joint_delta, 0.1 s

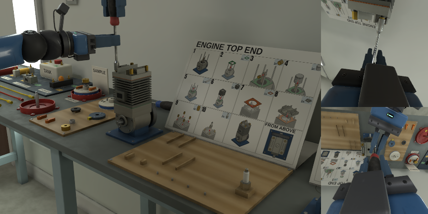R joints -32 69 31 0 -100 -160, 645 143 352, 0 0 -100, -21 98 0, 33. L joints 0 -1 96 77 -19 104, 641 145 278, 95 -32 0, 32 95 0, 16. Torso joints 798. Base. Camera -45 -606 415, 72 61 -31, 65 -76 0

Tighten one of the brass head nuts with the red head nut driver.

R500499502501500770467 L500500498507500493500
